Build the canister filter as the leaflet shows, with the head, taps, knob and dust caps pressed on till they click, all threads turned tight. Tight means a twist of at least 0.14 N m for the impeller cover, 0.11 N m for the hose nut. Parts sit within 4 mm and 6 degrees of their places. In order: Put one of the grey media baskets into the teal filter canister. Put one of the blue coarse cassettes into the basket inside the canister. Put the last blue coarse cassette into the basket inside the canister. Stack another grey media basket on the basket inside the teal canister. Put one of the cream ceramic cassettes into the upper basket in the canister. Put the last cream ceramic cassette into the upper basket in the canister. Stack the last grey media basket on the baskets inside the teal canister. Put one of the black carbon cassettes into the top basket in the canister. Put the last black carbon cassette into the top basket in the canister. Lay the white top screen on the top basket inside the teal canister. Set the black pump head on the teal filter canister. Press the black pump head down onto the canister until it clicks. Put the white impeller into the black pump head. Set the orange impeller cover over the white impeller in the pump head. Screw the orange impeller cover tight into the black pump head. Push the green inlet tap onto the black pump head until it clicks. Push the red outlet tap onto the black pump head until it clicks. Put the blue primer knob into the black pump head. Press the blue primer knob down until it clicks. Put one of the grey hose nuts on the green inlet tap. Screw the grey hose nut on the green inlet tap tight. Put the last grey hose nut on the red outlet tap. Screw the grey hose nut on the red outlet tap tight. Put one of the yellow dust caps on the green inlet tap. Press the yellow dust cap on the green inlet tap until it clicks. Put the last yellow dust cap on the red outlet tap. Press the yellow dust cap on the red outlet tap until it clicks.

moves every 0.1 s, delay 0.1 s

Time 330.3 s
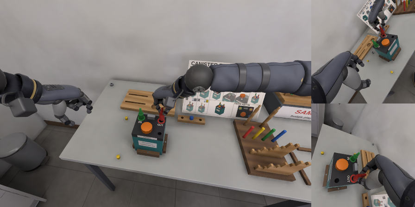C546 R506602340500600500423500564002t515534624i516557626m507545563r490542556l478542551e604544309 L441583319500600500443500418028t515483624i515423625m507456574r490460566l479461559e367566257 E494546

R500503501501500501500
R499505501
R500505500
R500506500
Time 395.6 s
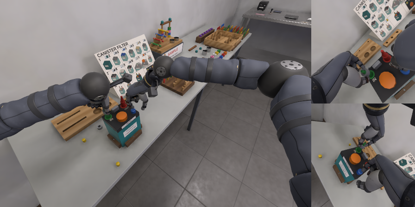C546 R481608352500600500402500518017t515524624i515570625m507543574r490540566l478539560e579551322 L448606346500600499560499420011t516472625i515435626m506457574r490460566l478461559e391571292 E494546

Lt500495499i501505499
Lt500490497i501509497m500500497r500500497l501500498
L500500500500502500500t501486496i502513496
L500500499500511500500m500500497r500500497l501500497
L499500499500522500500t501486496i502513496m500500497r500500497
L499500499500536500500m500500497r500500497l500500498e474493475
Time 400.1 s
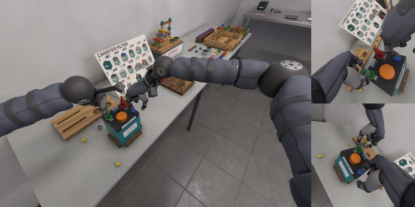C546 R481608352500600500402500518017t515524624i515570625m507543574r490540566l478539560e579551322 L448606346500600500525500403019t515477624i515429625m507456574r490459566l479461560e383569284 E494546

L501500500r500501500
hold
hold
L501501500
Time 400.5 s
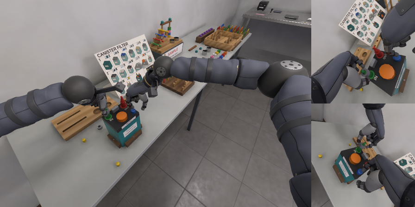C546 R481608351500600499402500518017t515524624i515570625m507543574r490540566l478539560e579551322 L448606346500600500525500403019t515477624i515429625m507456574r490460566l479461560e383569284 E494546

hold
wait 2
Lt500495500i500505500
hold
Lt500495500i500505500
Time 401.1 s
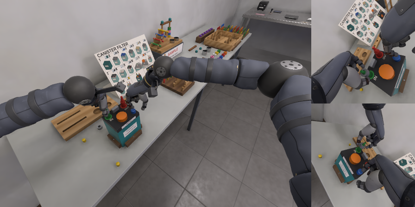C546 R481608352500600499402500518017t515524624i515570625m507543574r490540566l478539560e579551322 L448606346500600500525500403016t515475624i515432626m507456574r490460566l479461560e383570284 E494546

Lt500501500i500506500
Lt499500500i500501500
Lt500495499i501505499r500500499l500499499
Lt500490498i501509497m500500497r500500497l500500498
Lt501487497i501511496l501500497
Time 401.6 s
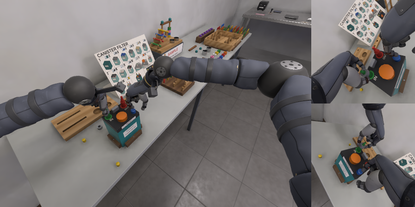C546 R481608351500600499402500518017t515524624i515570625m507543574r490540566l478539560e579551322 L448606346500600500525500403012t515473624i516435626m507456573r490460565l479461559e383570284 E494546

L500499500500504500500m500500497r500500497l501500497
L500499500500513500500t501487497i502512497m500500497r500500497
L499499499500524500500m500500497r500500497l500500497
L499499499500535500500m500500497r500500497e483493479
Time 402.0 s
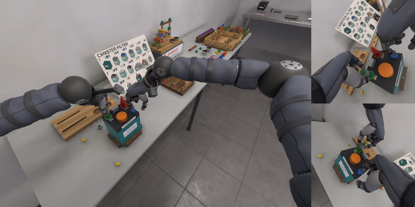C546 R481608351500600499402500518017t515524624i515570625m507543574r490540566l478539560e579551322 L448606346500600500506500400011t516472624i515436625m507456569r490460561l479461555e380569281 E494546

L500500500500543500500t500487496i502513496m500500497r500500497l500500498
L500500500500546500500m500500497r500499497l500499498
L500500500500545499500m500500497
L500499500500544499500m500500497l500499498
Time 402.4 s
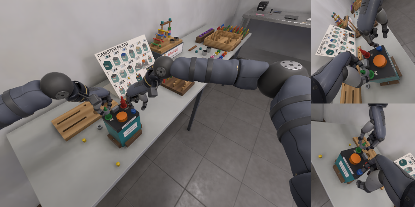C546 R481608352500600500402500518017t515524624i515570625m507543574r490540566l478539560e579551322 L449606346499600500443499418011t516472624i516436625m507456565r491460558l479460553e375567274 E494546

L500499500500544499500r499499499l500499499
L500499500500545499500
L500499500500542500500
L501499500500534500500m500499499r500499499l500499499
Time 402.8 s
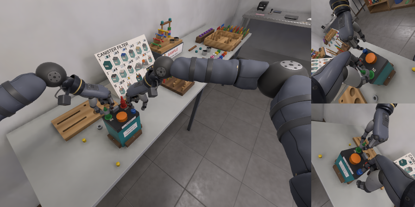C546 R481608352500600500402500518017t515524624i515570625m507543574r490540566l478539560e579551322 L448606345499600500405499469011t517472624i516436625m507456563r490459557l478459552e378569278 E494546

L501499500500523499500
hold
L501499500500503500500t498486496r500498499
Le500497501
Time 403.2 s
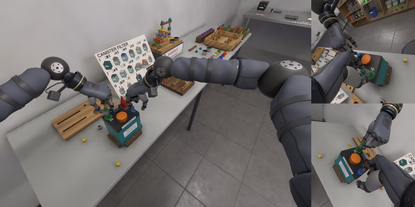C546 R481608352500600500402500518017t515524624i515570625m507543574r490540566l478539560e579551322 L449606346500600501401500489011t517472624i516437625m507455563r490458556l478458551e381570281 E494546

Lt497490498i501508498
Lt497489497i501509497
Lt499493499i501506499
L500499501t500498500i500501500
L500499501499498501500t501501500i500499500
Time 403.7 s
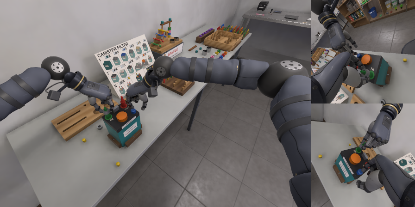C546 R481608352500600499402500518017t515524624i515570625m507543574r490540566l478539560e579551322 L449606346500600501401500489012t516473625i516436625m507455563r490457556l478458551e380569282 E494546

L501499501499492500500t501502500i500498500
L501500500500482500500t500503499i500497499
L500501499500468501500t500503500i500496500
L499500499500458500500t500502499
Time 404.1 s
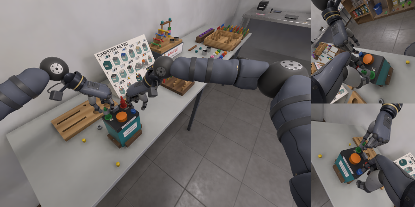C546 R481608351500600499402500518017t515524624i515570625m507543574r490540566l478539560e579551322 L449606346499600500405499469017t517476624i515433625m507455563r490457556l478458551e377568278 E494546

L500499499500455500500t500501500i500497500m500501503r500501502l500501501
L501500499500455500500t499500500m500501506r500503504l501502505
L501500501500455500500r500502507l500501504
L500500501500453500500m499500506r500500505l501502504
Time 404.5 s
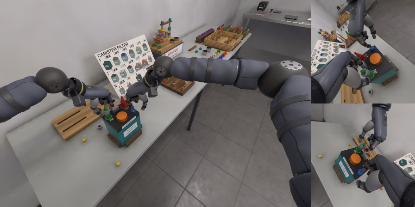C546 R481608352500600499402500518017t515524624i515570625m507543574r490540566l478539560e579551322 L449606346499600499444499417019t516477624i515430625m507456567r490459559l478460553e375566275 E494546

L500500501500452500500m499500506r500500503l500501504
L500500500501452500500m500501505r500500502l501501504
L500500500501460500500t499500500m500500502r500500502
L500500500500471500500m500500501r500500502
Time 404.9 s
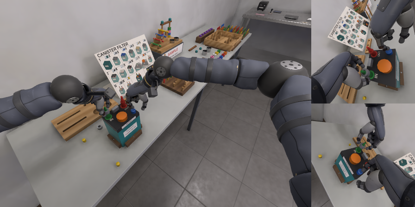C546 R481608352500600499402500518017t515524624i515570625m507543574r490540566l478539560e579551322 L449606346500600500511500401019t516477624i516429625m506457573r490459563l479461558e381569283 E494546

L500501500499484501500m500500501l500500501
Lr500501501
L499500500r500501501
L499500500500500500500
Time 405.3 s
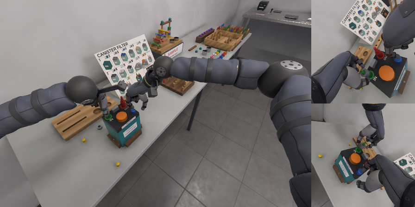C546 R481608351500600499402500518017t515524624i515570625m507543574r490540566l478539560e579551322 L448606346500600500530500405019t515477624i516429625m506457574r490459565l479461559e384570286 E494546

Lt500496500i499502500
Lt500495500i499503500
Lt500495500i500504500
Lt500500499i500504500
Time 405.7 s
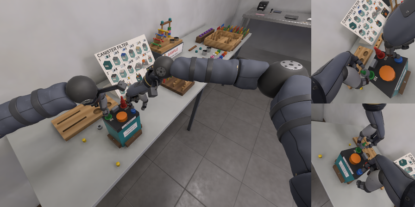C546 R481608352500600499402500518017t515524624i515570625m507543574r490540566l478539560e579551322 L448606346500600500531500405015t515475625i515431625m506457574r490460566l479461560e384570286 E494546

Lt500501500i500504500
Li500504500
Li500504500
Lt501494499i501505499
Lt502480494i503518494m500500498r500500498l500499498
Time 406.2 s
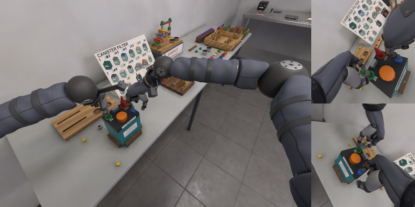C546 R481608351500600499402500518017t515524624i515570625m507543574r490540566l478539560e579551322 L448606346500600500531500405013t515474624i515436625m506457574r490460566l479461560e384570286 E494546

Lt503471490i505526489m500500497r500500497l501500497
L500499499500501500500m500500497l501499497
L500499499500508500500t503473491i503526489m500500497r500500497l501499497
L500499500500518500500t504480494i497519492m500500497r500500497
L499499500500531500500t506482495i498517493m500500497l500500498
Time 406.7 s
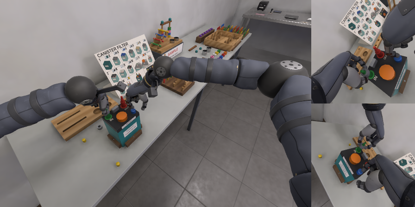C546 R481608351500600499402500518017t515524624i515570625m507543574r490540566l478539560e579551322 L449606346500600500522500402009t513472624i517438625m506457570r490460562l479460556e382569283 E494546

L498499499500542500500t505477492i504520492m500500497r500500497l500500498
L499500499500546499500t504473490i504524490m500500497l500500498e482491477
L499500500500547499500t503470488i504528487m500500497r500499497l500499498
L499499501500546500500t503467487i505532485m500500497l500499498
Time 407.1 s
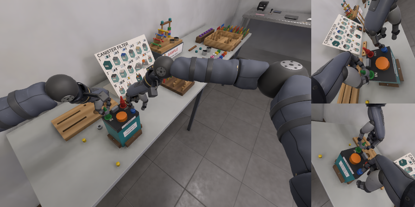C546 R481608352500600499402500518017t515524624i515570625m507543574r490540566l478539560e579551322 L449606346500600499462499408009t518471624i516437625m507456566r491460559l479460553e375566274 E494546

L499499501500545500500t501464484i507534482
L499499502500541499500m500499498r499499499l500499499
L499499502501535498500t497465484l500499499
L500499502501530499500i507535482m500499499r499499499
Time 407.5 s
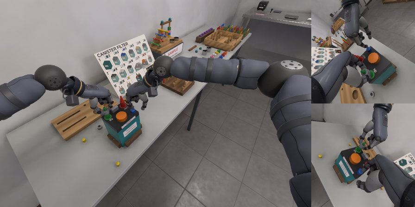C546 R481608352500600500402500518017t515524624i515570625m507543574r490540566l478539560e579551322 L448606346499600500414499448008t523470624i515438625m507456563r490458557l478459551e376567276 E494546

L501499502500526500500
L501499501500520500500t492467485r500499499
L501499501500516500500
L500499501500510500500t489466484i507535481
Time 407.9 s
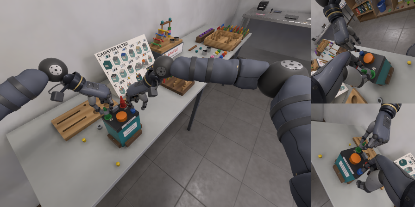C546 R481608352500600500402500518017t515524624i515570625m507543574r490540566l478539560e579551322 L448606346500600500402500480008t526470623i515438625m507455563r490458556l478458551e380569281 E494546

hold
hold
L501499499t490471488i506531485
L501499497t495487496i503514495
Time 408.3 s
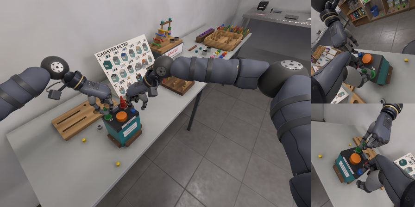C546 R481608352500600500402500518017t515524624i515570625m507543574r490540566l478539560e579551322 L448606346500600500401500486008t525470624i515438625m507455563r490457556l478458551e380569281 E494546

L501499497499496500500t501500500i500499500
L501499497499489500500t501502500i500498500
L500499498500478500500t501503500i500497500
L500499498500467500500t500503500i500497500e487493483
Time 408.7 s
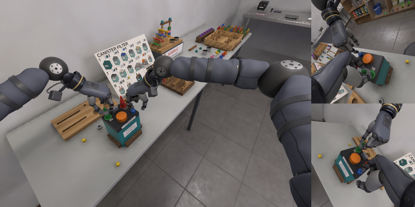C546 R481608351500600499402500518017t515524624i515570625m507543574r490540566l478539560e579551322 L448606346500600500404500474012t525473624i515436625m507455563r490457556l478458551e378568278 E494546

L500500499500462500500t496505500i500495500m500501504r500500503l500501503
L500500500500463500500t493504500m500502507r500501504
L501500501500470500500t492502500m500501509r500502507l501502506
L501499501500478500500t494500500l500501503
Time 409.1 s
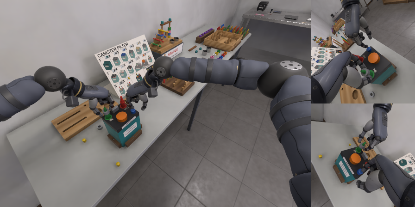C546 R481608352500600499402500518017t515524624i515570625m507543574r490540566l478539560e579551322 L448606346500600500430500428018t521477624i515431625m507457568r490458559l478459553e374567274 E494546

L500500500500488500500m500499504r500500504l500500503
Lt498500500r500500502l500500502
Lm499500502r500500502
hold
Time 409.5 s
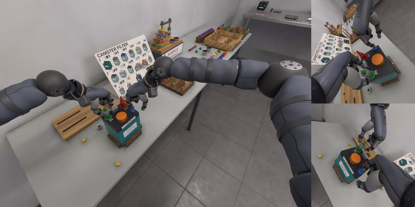C546 R481608352500600499402500518017t515524624i515570625m507543574r490540566l478539560e579551322 L448606346500600500442500418019t516477624i515430625m507456573r490459564l478460558e374566273 E494546

Lr500500502l501500501
hold
Lt500496500i500504500l501501501
Ll500501501
hold
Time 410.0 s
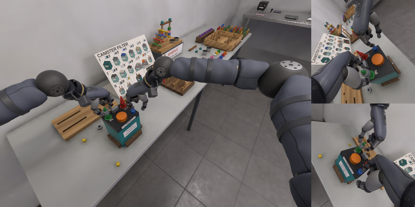C546 R481608352500600499402500518017t515524624i515570625m507543574r490540566l478539560e579551322 L448606346500600500442500419015t516475624i516432625m506457574r490459566l479461559e374566273 E494546

Lt499502500i499504500
hold
Li500504500
Li501505500
Li500501500
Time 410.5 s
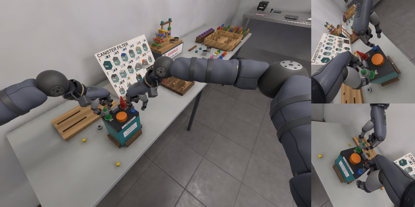C546 R481608351500600499402500518017t515524624i515570625m507543574r490540566l478539560e579551322 L448606346500600500442500419015t515476624i515436626m506457574r490459566l478461560e374566273 E494546

Lt501485497i502514495m500500499r500500498l500500499
Lt503471491i505527488m501500497r500500497l501500497
Lt504468488i506531485
Lt502473490i505526488m500500497r500500497l501499497
L500499499500505500500t502471489i506529486m500500497r500500497l501499497
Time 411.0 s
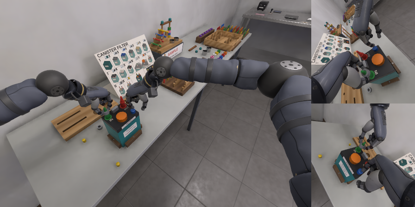C546 R481608351500600499402500518017t515524624i515570625m507543574r490540566l478539560e579551322 L448606346500600500442500419010t516472624i515438625m507457572r490459563l479461557e374566273 E494546

L500499500500514500500t503468486i507533483m500500497
L500500500500525500500t502466486i507535482m500500497r500500497l500500498
L500500500500535500500t500466485m500500497l500500498
L500500500500538500500m500500497r500499497l500500498
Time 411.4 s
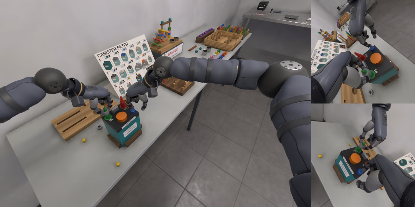C546 R481608351500600499402500518017t515524624i515570625m507543574r490540566l478539560e579551322 L448606346500600500422500437010t520472624i515438625m507456568r490459560l479460554e375567275 E494546

L501500500500532500500m500500497r500499497l500499498
L502499499499524500500e509500513
L502499498499518500500t497469486i507534481m500499498r500499498
L501500498500512500500
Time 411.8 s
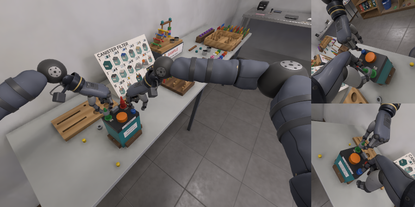C546 R481608351500600499402500518017t515524624i515570625m507543574r490540566l478539560e579551322 L448606347500600500403500474007t522470623i515439625m507456565r490459557l479459552e379568280 E494546

L500500497500506500500t493469487m500499498r499499499l500499499
Lt499474488i506528484r499499499
Lt506482493i504518491
Lt504510506i497485506m500501508r500502507l501502506
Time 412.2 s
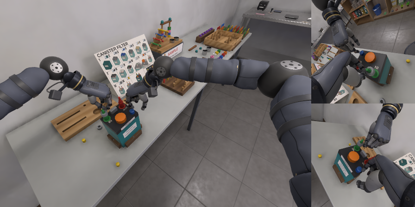C546 R481608351500600499402500518017t515524624i515570625m507543574r490540566l478539560e579551322 L448606347501600500402501482000t510457619i518452620m507455563r490457556l478458551e380568281 E494546

Lt505506506m499501512r500502510l501503509
Lt504510504m499501507r500501506l501502505
L500501495t504518502i499485501m500500502r500500502l500500502
L500501492499500501500t506519501m500500502r500500502l500500502
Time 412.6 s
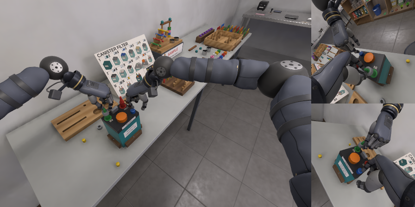C546 R481608351500600499402500518017t515524624i515570625m507543574r490540566l478539560e579551322 L448606347500600500402501482002t510464624i515438626m506457572r490459564l479461558e380568280 E494546

L499500493499495501500t506516499i500493499r500500502l500500502
L499500498500487501500t501503500r500500502
L500501500500474501500t499497500i500501500
L500501500500461500500
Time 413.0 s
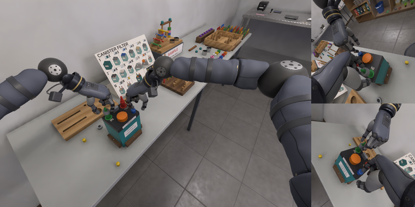C546 R481608352500600499402500518017t515524624i515570625m507543574r490540566l478539560e579551322 L448606345499600499405499469023t516481624i515429625m506457574r490459566l479461560e377567277 E494546

L500499500501459500500
L500498500501466500500
L500499500500476499500e497496496
L500500500500488499500
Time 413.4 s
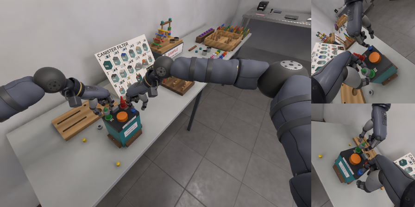C546 R481608352500600500402500518017t515524624i515570625m507543574r490540566l478539560e579551322 L448606345499600500435499424019t515477625i515429626m506457574r490459566l479461560e374565273 E494546

hold
hold
L500500500
hold
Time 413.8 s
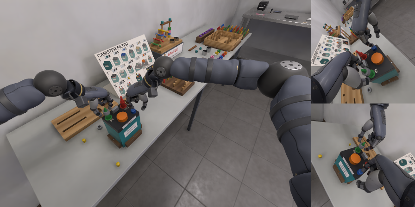C546 R481608352500600499402500518017t515524624i515570625m507543574r490540566l478539560e579551322 L448606345500600500439500420019t515477625i515429626m506457574r490459566l479461560e374565273 E494546

hold
hold
L500500499
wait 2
L500500500
Lt500496500i500504500
Lt500495500i500505500
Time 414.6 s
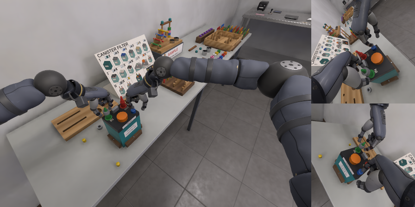C546 R481608352500600499402500518017t515524624i515570625m507543574r490540566l478539560e579551322 L448606345500600500439500421019t515477625i515429626m506457574r490459566l479461560e374565273 E494546

Lt500495500i500506500
Lt499495500i500506500
Lt500495500i500501500
Lt500499499i500503499
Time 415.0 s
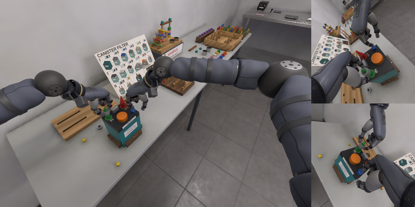C546 R481608351500600499402500518017t515524624i515570625m507543574r490540566l478539560e579551322 L448606345500600500439500421012t515472625i515434626m506457574r490459566l479461560e374565273 E494546

Lt501487496i502516495m500500499r500500499l500500499
Lt503473489i505530488m500500497r500500497l501500497
L500500500499501500500t504463483i507538481
L501500500500508501500m500500497r500500497
L502499500500517501500m500500497r500500497l501500497
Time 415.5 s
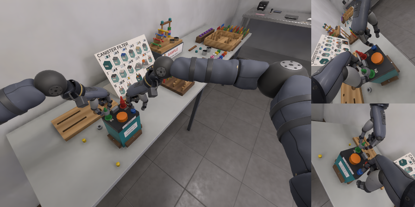C546 R481608351500600499402500518017t515524624i515570625m507543574r490540566l478539560e579551322 L448607345500600499438499422008t515469624i515436625m506457572r490459563l479461557e374565273 E494546

L503499500500529500500m500500497
L503499500500538500500t506465484m500500497r500500497
L503500500500535500500i507535482m500500497r500499497l500500498
L503500499500527499500
